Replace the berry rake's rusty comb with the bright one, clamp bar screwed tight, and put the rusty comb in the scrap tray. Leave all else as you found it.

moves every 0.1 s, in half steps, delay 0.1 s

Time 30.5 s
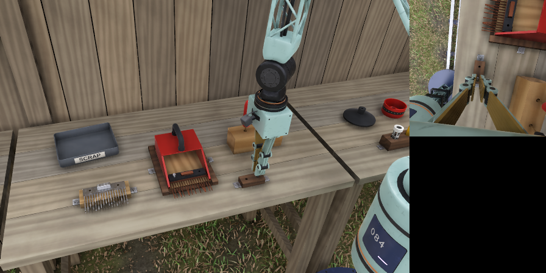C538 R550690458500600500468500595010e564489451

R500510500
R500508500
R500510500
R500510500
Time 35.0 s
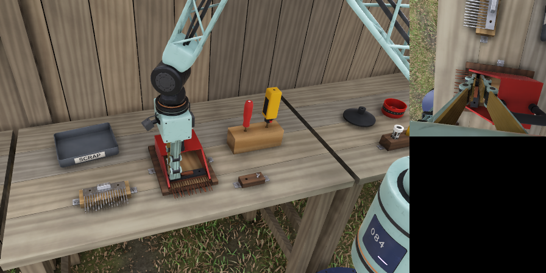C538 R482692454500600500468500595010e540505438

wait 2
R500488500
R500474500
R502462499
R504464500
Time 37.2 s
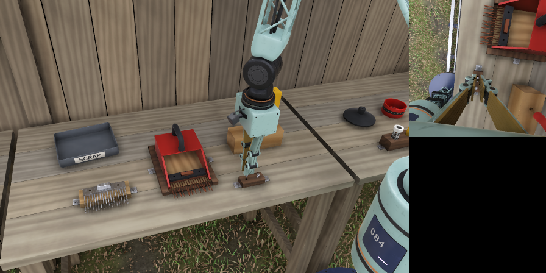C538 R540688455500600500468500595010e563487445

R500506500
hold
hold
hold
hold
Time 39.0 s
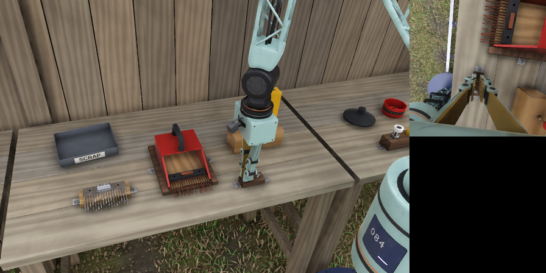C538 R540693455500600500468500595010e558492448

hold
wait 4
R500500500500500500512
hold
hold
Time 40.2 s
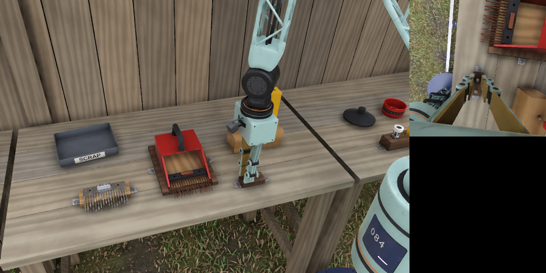C538 R540693455500600500468500595022e558492448

R500470500
R487456500500500500518
R458454501
R428466504
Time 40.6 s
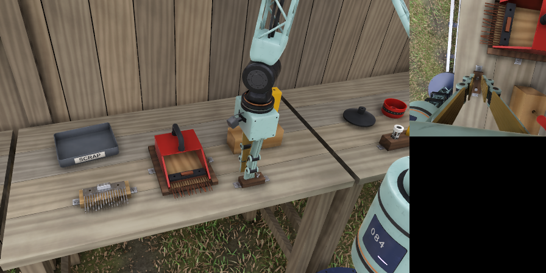C538 R538686455500600500468500595026e564486444

R407484503
R392500504
R387504504
R390502505
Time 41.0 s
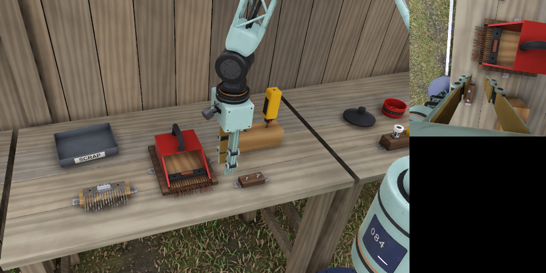C538 R517683456502600500468500595040e557490440

R392504504
R405516504
R434538503
R462550500
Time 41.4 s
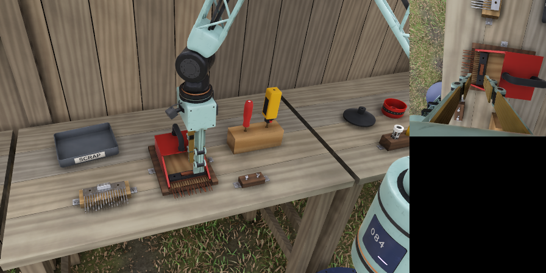C538 R496685457502600500468501595040e547499440

R485546501
R498530501
R503514501
hold
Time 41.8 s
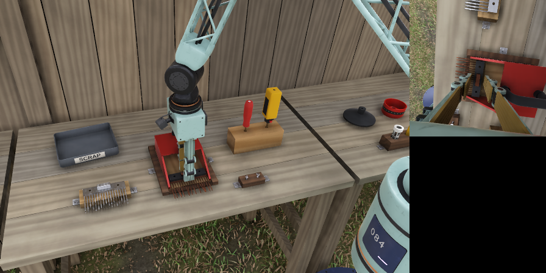C538 R492694457501600500468500595040e542504441

hold
R500502500500500500460
hold
R500502500
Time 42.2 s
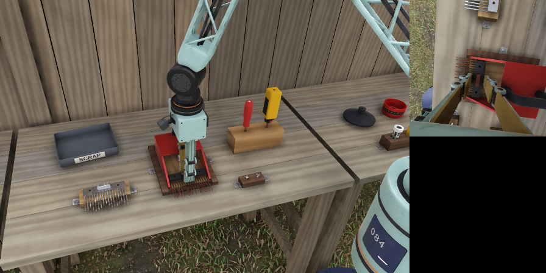C538 R492694457500600500468500595040e542504441

hold
hold
hold
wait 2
R500484500
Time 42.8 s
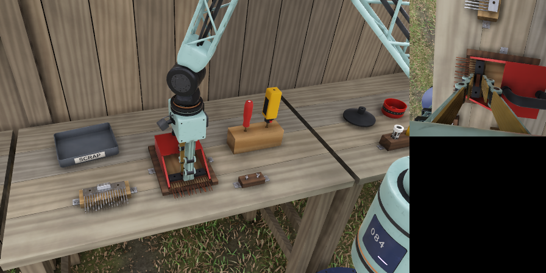C538 R492694457500600500468500595025e542504441

R501468497
R508460480
R514466457
R524480429
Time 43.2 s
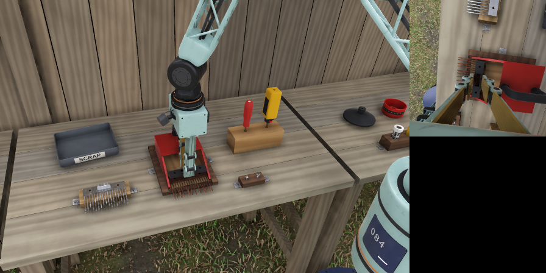C538 R493688454500600500468500595025e547498437

R529496408
R531510403
R528518411
R522534437
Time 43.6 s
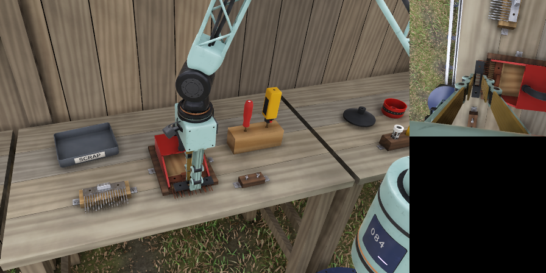C538 R500687435500600502468498595025e547495423

R513548464
R506550486
R501540497
R498524501
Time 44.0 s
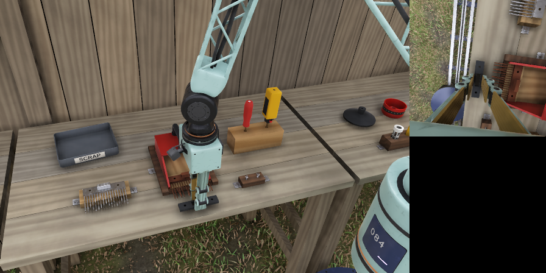C538 R502697427501600501468500595025e540502422

R500510500
hold
hold
hold
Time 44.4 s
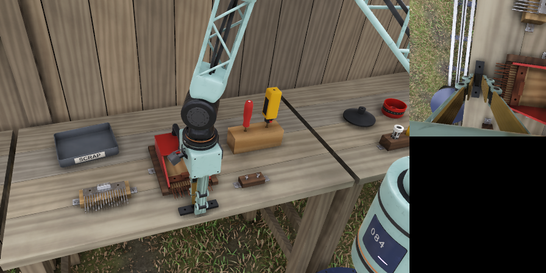C538 R502699427500600500468500595025e539503422

R498500501500500500513
hold
hold
hold
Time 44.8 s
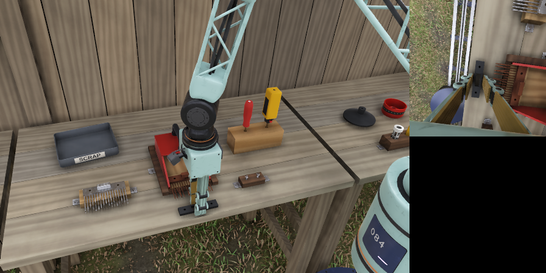C538 R502699428500600500468500595038e539503422

R500490500
R500472500
R499454507500500500488
R495440521
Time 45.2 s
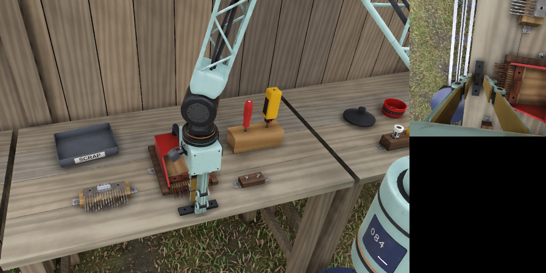C538 R502693428500600500468500595038e543498422

R485450546
R477474573
R468494591
R468500595
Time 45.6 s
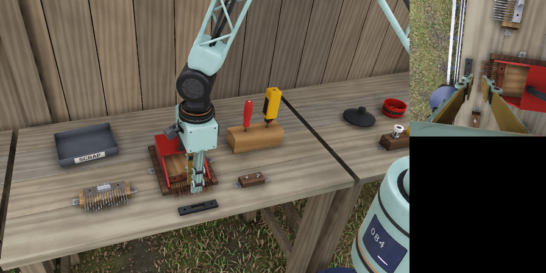C538 R497686442500600499468501595026e548496431

R472510584
R479528565
R488538538
R495536516
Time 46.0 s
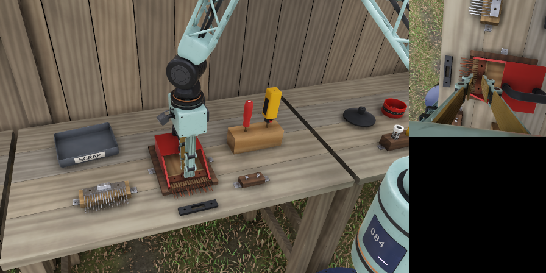C538 R493691457501600499468502595026e544502441

R499526503504500503474
R502512499
R500504500
hold
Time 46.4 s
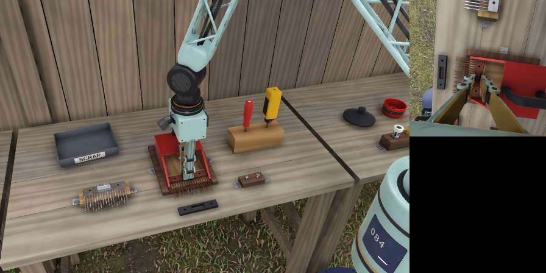C538 R492694457500600500468500595011e542504442

hold
hold
hold
R500482500
R500462500
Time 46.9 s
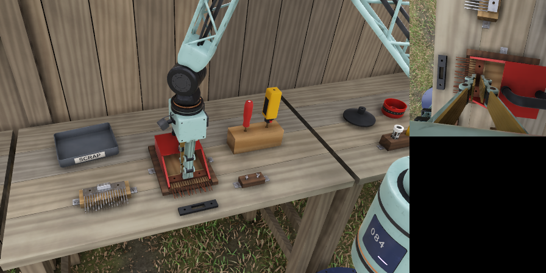C538 R492693457500600500468500595011e543503441

R502448499
R496444500
R479442498
R454444494
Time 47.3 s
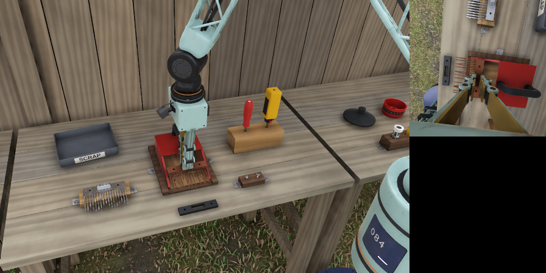C538 R491681457499600500468500595011e550496438

R427464493
R404484493
R394496496
R395498505
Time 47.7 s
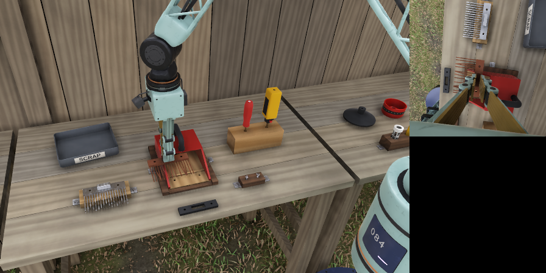C538 R472675456502600500468501595011e544501436

R398498521500498504500
R398502534
R405504547500496504500
R412504557501494506500
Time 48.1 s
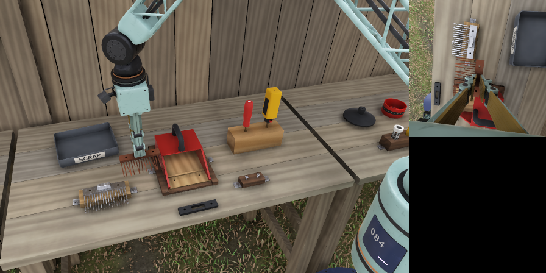C538 R450675462503600500466501594011e533513439

R416504564501494506500
R415506566501496506500
R415508566502496504500
R417506566503496505500
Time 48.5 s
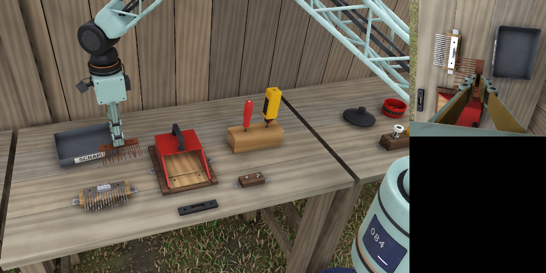C538 R432676476503600499463502593011e524527447

R417506566503494505500
R417506566503494505500
R415508566503496505500
R419510565503496505500
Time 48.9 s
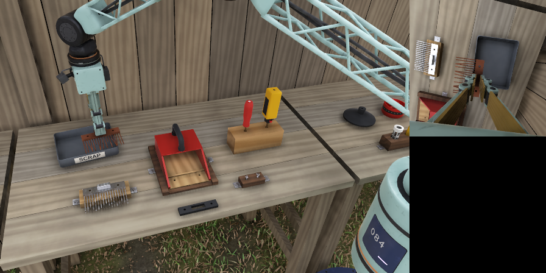C538 R413676490502600499459502591011e515548455

R432520555503496505500
R447534541503496505500
R467538524
R485534510502500504500
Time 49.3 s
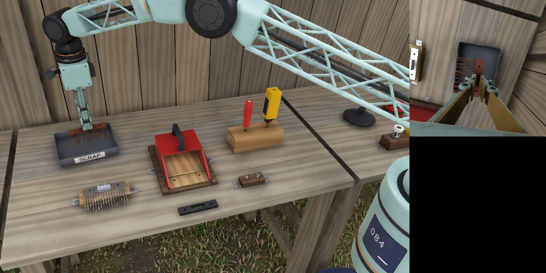C538 R402682499501600500457501590011e508568460

R496520505
R499512503
R502504499
hold
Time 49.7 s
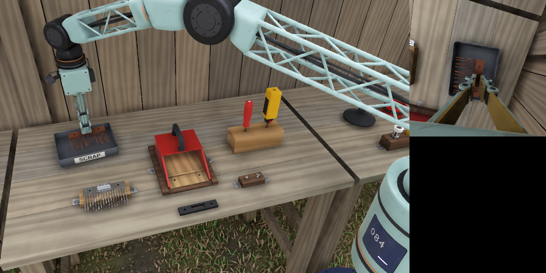C538 R402685500500600500457500590011e508569460

R500500500
hold
R500502500
R500514500
